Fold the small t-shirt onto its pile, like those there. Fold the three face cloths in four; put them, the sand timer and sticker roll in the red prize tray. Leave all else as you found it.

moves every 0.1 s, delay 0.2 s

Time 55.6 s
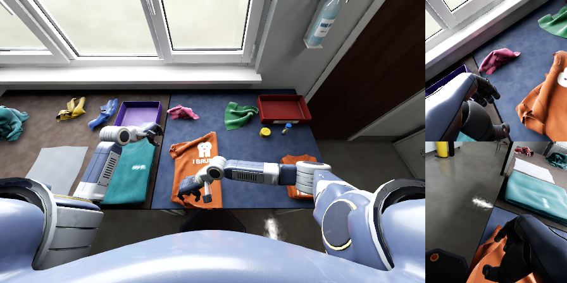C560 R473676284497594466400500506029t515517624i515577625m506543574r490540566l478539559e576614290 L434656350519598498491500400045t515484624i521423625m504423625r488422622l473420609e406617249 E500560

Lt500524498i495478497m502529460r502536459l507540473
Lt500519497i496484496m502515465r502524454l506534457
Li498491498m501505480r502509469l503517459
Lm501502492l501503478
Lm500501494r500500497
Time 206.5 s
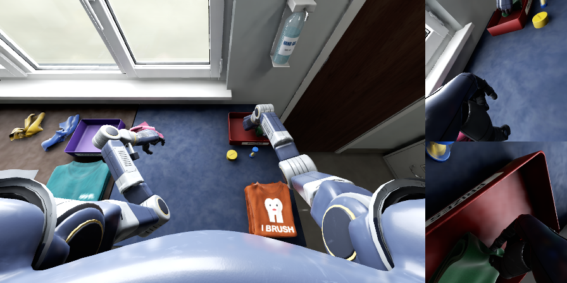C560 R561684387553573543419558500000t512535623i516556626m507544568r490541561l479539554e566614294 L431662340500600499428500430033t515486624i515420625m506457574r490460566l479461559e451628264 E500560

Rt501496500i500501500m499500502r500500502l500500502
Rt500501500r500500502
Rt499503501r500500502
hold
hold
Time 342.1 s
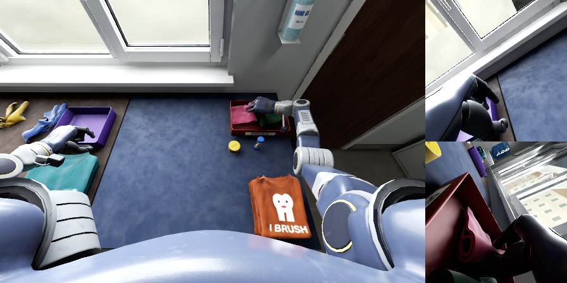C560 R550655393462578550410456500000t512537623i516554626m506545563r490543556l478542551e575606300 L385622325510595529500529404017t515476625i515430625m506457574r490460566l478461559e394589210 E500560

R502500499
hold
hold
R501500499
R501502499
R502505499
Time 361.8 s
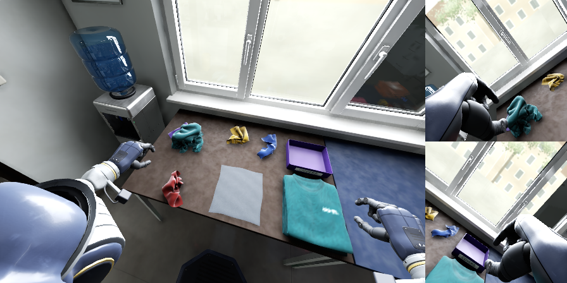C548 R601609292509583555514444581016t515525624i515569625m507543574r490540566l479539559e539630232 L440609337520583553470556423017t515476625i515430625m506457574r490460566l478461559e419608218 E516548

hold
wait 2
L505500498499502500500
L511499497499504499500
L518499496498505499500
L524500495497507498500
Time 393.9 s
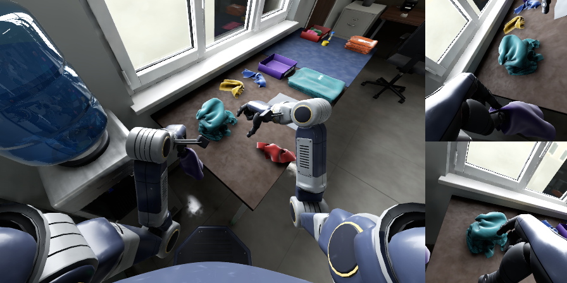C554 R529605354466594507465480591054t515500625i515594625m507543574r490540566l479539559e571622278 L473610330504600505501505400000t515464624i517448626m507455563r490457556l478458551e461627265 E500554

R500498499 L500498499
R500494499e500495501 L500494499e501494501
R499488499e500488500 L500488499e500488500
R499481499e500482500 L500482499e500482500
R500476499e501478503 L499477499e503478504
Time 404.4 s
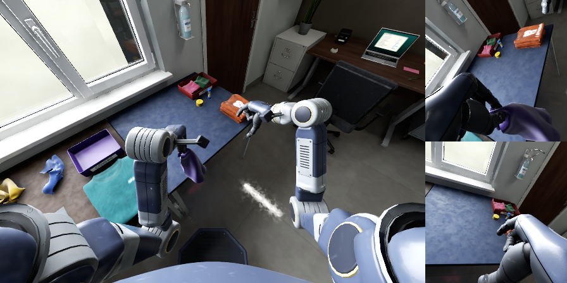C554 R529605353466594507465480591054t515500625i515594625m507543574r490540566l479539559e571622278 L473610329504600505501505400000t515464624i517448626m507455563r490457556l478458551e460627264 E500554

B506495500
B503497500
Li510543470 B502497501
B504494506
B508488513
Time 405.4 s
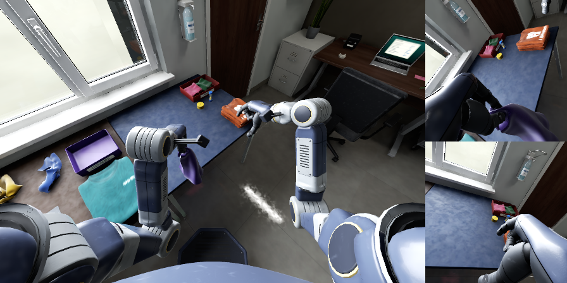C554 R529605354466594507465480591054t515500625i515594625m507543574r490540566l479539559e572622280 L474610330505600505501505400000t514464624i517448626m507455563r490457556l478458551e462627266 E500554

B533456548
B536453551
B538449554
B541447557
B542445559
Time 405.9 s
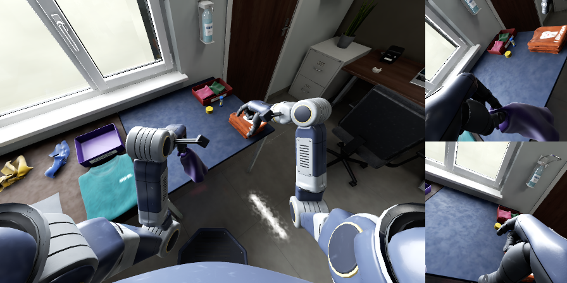C554 R529605354466594507465480591054t515500625i515594625m507543574r490540566l479539559e571622279 L473610330505600505501505400000t514464624i517448626m507455563r490457556l478458551e461627265 E500554

B543444560
B543444560
B542445559
B541446558
B540448556
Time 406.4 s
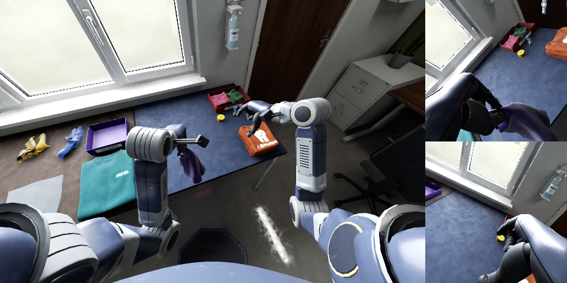C554 R529605354466594507465480591054t515500625i515594625m507543574r490540566l479539559e571621279 L473610330505600505501505400000t513464624i517448626m507455563r490457556l478458551e460627265 E500554

B538451553
B535454550
B532457546
B528462540
B524467535
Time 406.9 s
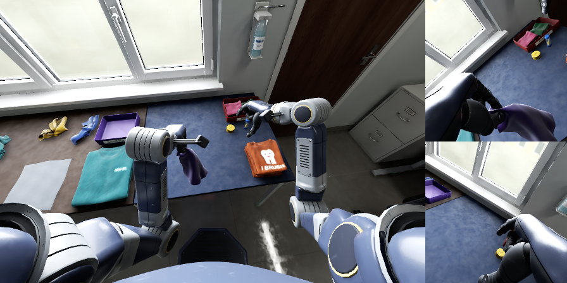C554 R528605353466594507465480591054t515500625i515594625m507543574r490540566l479539559e570621278 L473610330505600505501505400000t513464624i517448626m507455563r490457556l478458551e460627264 E500554

B520472530
B516478524
B512484516
B507490510
hold
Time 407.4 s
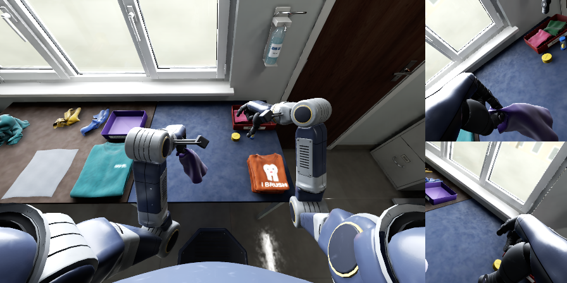C554 R528605353466594507465480591054t515500625i515594625m507543574r490540566l479539559e570622278 L473610329505600505501505400000t512464624i517448626m507455563r490457556l478458551e460627264 E500554

hold
hold
hold
hold
hold
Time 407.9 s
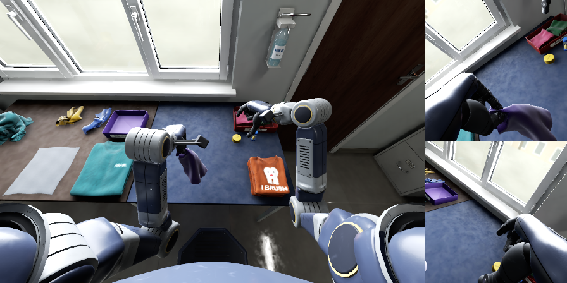C554 R529605353466594507465480591054t515500625i515594625m507543574r490540566l479539559e571622279 L473610329505600505501505400000t512464624i517448626m507455563r490457556l478458551e461627265 E500554

hold
hold
hold
hold
hold
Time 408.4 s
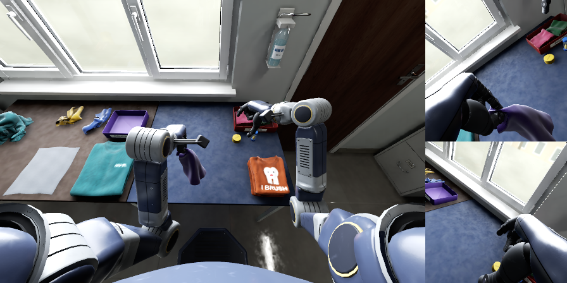C554 R529605353466594507465480591054t515500625i515594625m507543574r490540566l479539559e571622278 L473610330505600505501505400000t512464624i517448626m507455563r490457556l478458551e460627264 E500554

hold
hold
hold
Li510543470
hold
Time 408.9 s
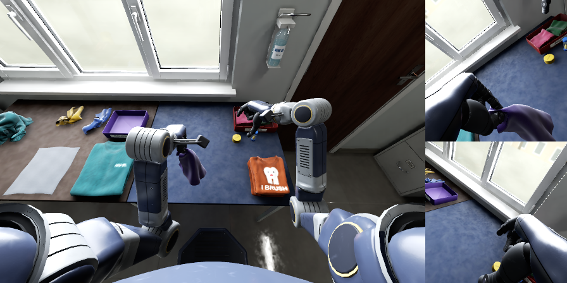C554 R529605354466594507465480591054t515500625i515594625m507543574r490540566l479539559e571622278 L473610330505600505501505400000t512464624i517448626m507455563r490457556l478458551e461627265 E500554

hold
hold
hold
hold
hold
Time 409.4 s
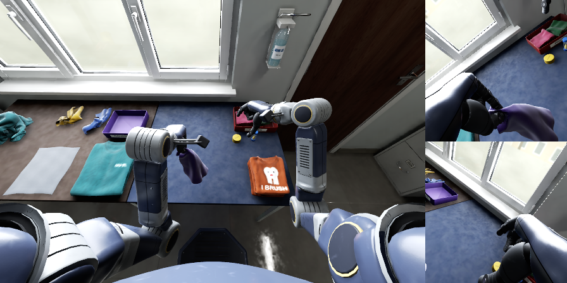C554 R529605354466594507465480591054t515500625i515594625m507543574r490540566l479539559e571622278 L473610330505600505501505400000t512464624i517448626m507455563r490457556l478458551e461627265 E500554

hold
hold
hold
hold
hold
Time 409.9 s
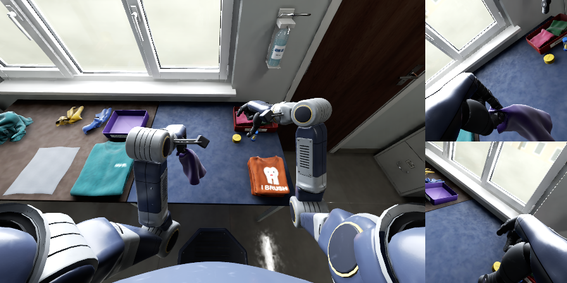C554 R529605354466594507465480591054t515500625i515594625m507543574r490540566l479539559e571622278 L473610330505600505501505400000t512464624i517448626m507455563r490457556l478458551e461627265 E500554

hold
hold
hold
hold
hold
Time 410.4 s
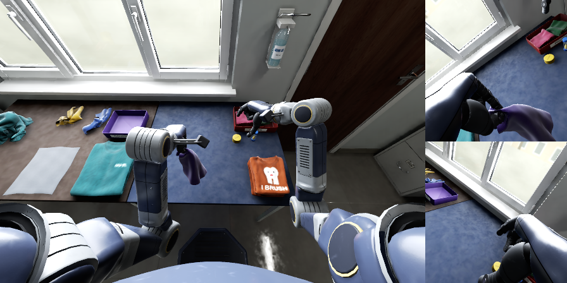C554 R529605354466594507465480591054t515500625i515594625m507543574r490540566l479539559e571622278 L473610330505600505501505400000t512464624i517448626m507455563r490457556l478458551e461627265 E500554

B502499501
B508499500
B518498500
B527497499
B536496499
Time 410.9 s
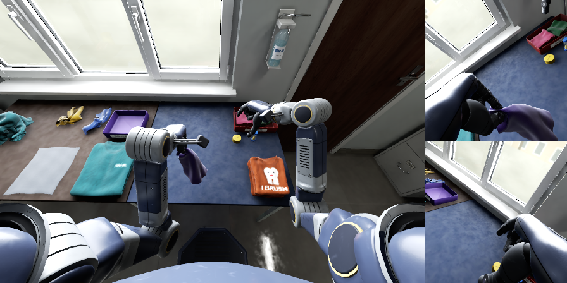C554 R529605354466594508465480591054t515500625i515594625m507543574r490540566l479539559e571622280 L473610330505600505501505400000t512464624i517448626m507455563r490457556l478458551e461627266 E500554

B543496499
B548495499
Li510543470 B551494499
B554494499
B554494498
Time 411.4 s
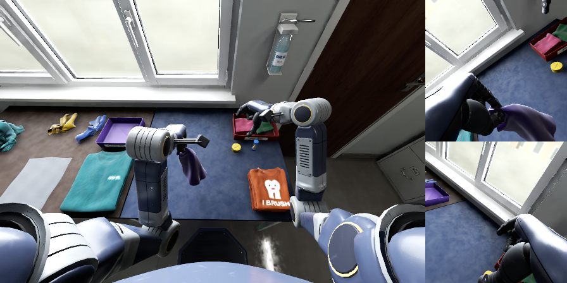C554 R529605354466594507465480591054t515500625i515594625m507543574r490540566l479539559e571622279 L473610330505600505501505400000t512464624i517448626m507455563r490457556l478458551e461627265 E500554

B552495498
B549495499
B544495499
B537496499
B529497499
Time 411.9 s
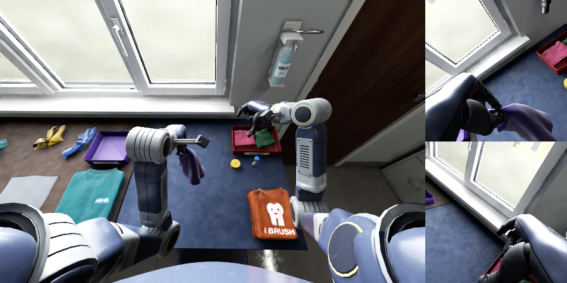C554 R529605353466594507465480591054t515500625i515594625m507543574r490540566l479539559e571622278 L473610329505600505501505400000t512464624i517448626m507455563r490457556l478458551e460627264 E500554

B520498500
B511499500
hold
hold
hold
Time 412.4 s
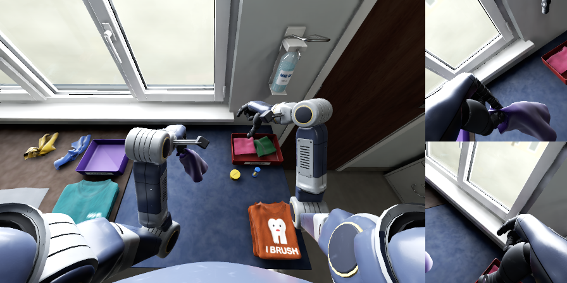C555 R529605353466594507465480591054t515500625i515594625m507543574r490540566l479539559e571622277 L473610329505600505501505400000t512464624i517448626m507455563r490457556l478458551e460627263 E500554

hold
hold
hold
hold
hold
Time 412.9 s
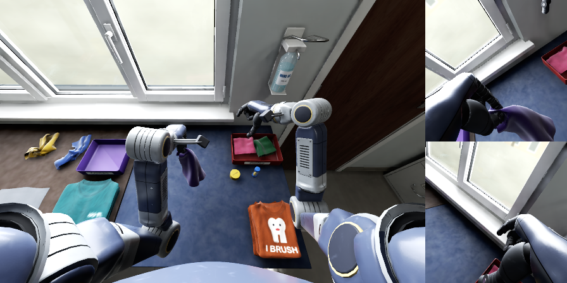C554 R529605354466594507465480591054t515500625i515594625m507543574r490540566l479539559e571622279 L473610330505600505501505400000t512464624i517448626m507455563r490457556l478458551e461627265 E500554

hold
hold
hold
hold
hold
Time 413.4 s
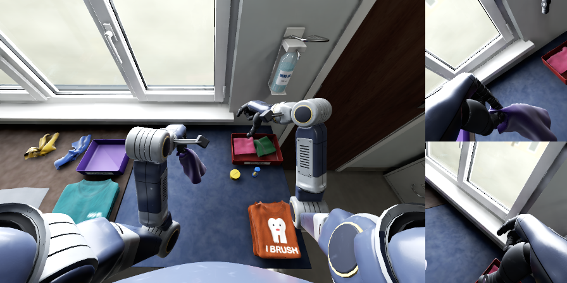C554 R529605354466594507465480591054t515500625i515594625m507543574r490540566l479539559e571622279 L473610330505600505501505400000t512464624i517448626m507455563r490457556l478458551e461627265 E500554

hold
hold
hold
hold
Li510543470
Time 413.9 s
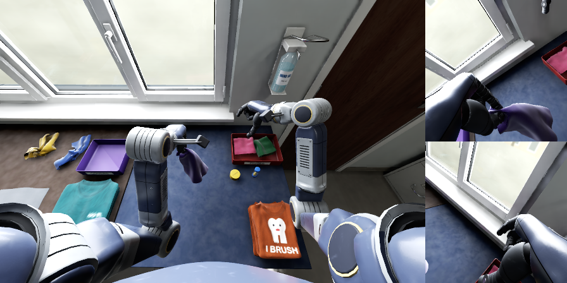C554 R529605354466594507465480591054t515500625i515594625m507543574r490540566l479539559e571622278 L473610330505600505501505400000t512464624i517448626m507455563r490457556l478458551e461627265 E500554

hold
hold
hold
hold
hold
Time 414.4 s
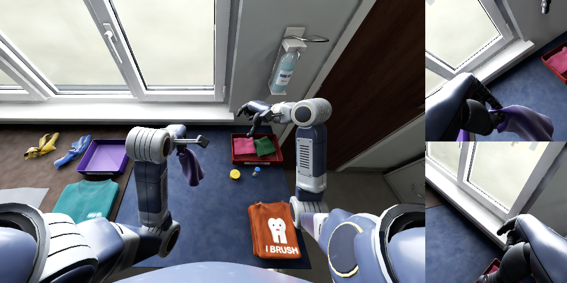C554 R529605354466594507465480591054t515500625i515594625m507543574r490540566l479539559e571622278 L473610330505600505501505400000t512464624i517448626m507455563r490457556l478458551e461627265 E500554

hold
hold
hold
hold
hold
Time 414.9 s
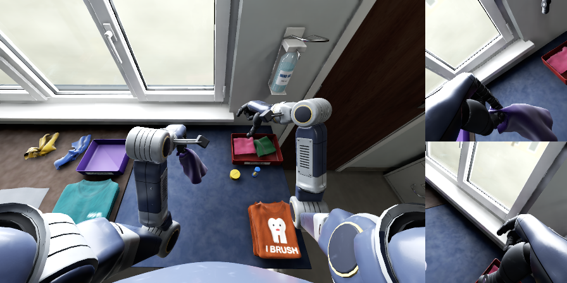C554 R529605354466594507465480591054t515500625i515594625m507543574r490540566l479539559e571622278 L473610330505600505501505400000t512464624i517448626m507455563r490457556l478458551e461627265 E500554

hold
hold
hold
hold
hold
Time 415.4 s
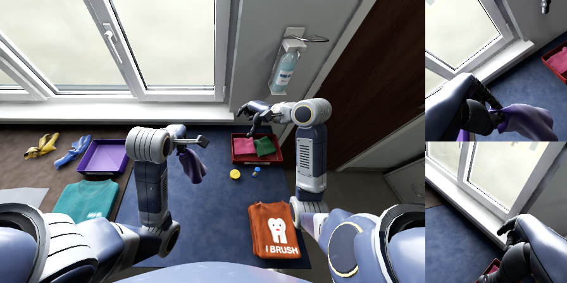C554 R529605354466594507465480591054t515500625i515594625m507543574r490540566l479539559e571622278 L473610330505600505501505400000t512464624i517448626m507455563r490457556l478458551e461627265 E500554

hold
hold
hold
hold
hold
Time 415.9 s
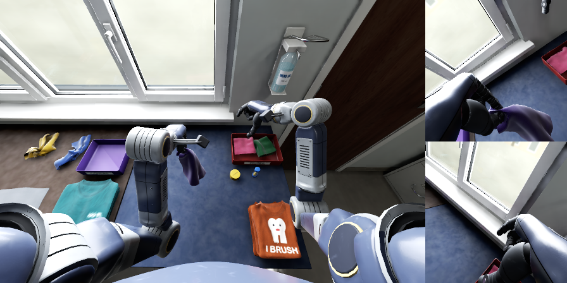C554 R529605354466594507465480591054t515500625i515594625m507543574r490540566l479539559e571622278 L473610330505600505501505400000t512464624i517448626m507455563r490457556l478458551e461627265 E500554

hold
hold
hold
hold
Li510543470
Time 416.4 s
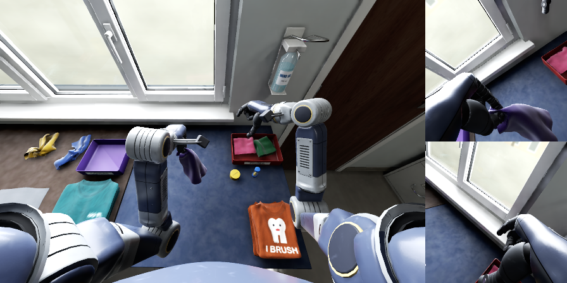C554 R529605354466594507465480591054t515500625i515594625m507543574r490540566l479539559e571622278 L473610330505600505501505400000t512464624i517448626m507455563r490457556l478458551e461627265 E500554

hold
hold
hold
hold
hold
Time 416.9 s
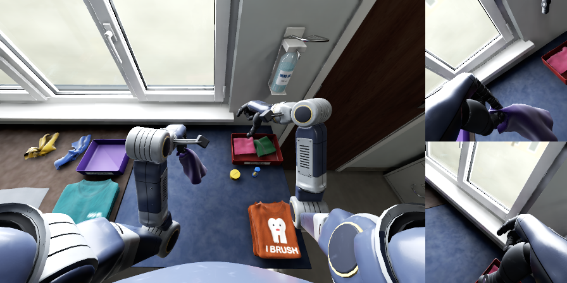C554 R529605354466594507465480591054t515500625i515594625m507543574r490540566l479539559e571622278 L473610330505600505501505400000t512464624i517448626m507455563r490457556l478458551e461627265 E500554

hold
hold
hold
hold
hold
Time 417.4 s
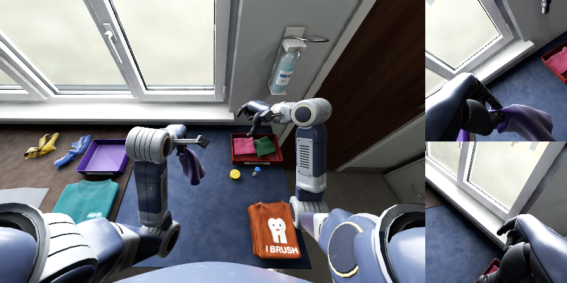C554 R529605354466594507465480591054t515500625i515594625m507543574r490540566l479539559e571622278 L473610330505600505501505400000t512464624i517448626m507455563r490457556l478458551e461627265 E500554

hold
hold
hold
hold
hold
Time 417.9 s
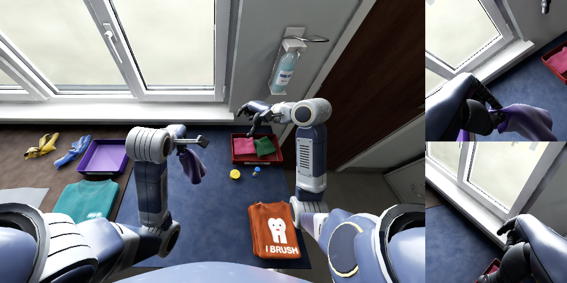C554 R529605354466594507465480591054t515500625i515594625m507543574r490540566l479539559e571622278 L473610330505600505501505400000t512464624i517448626m507455563r490457556l478458551e461627265 E500554

hold
hold
hold
hold
hold
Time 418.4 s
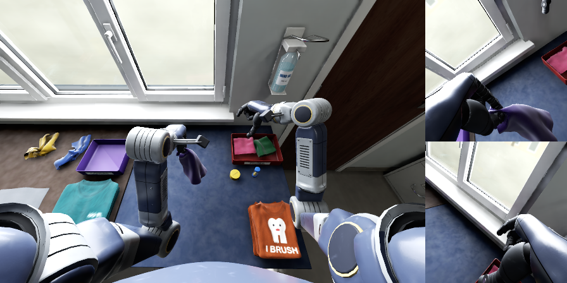C554 R529605354466594507465480591054t515500625i515594625m507543574r490540566l479539559e571622278 L473610330505600505501505400000t512464624i517448626m507455563r490457556l478458551e461627265 E500554

hold
hold
hold
hold
hold
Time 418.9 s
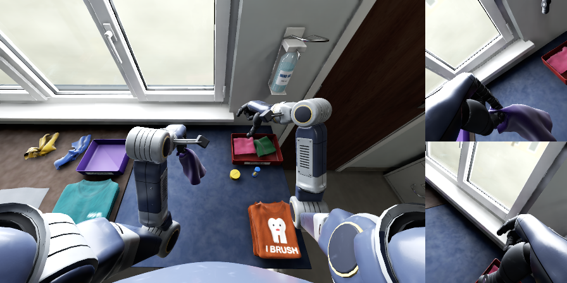C554 R529605354466594507465480591054t515500625i515594625m507543574r490540566l479539559e571622278 L473610330505600505501505400000t512464624i517448626m507455563r490457556l478458551e461627265 E500554

Li510543470
hold
hold
hold
hold
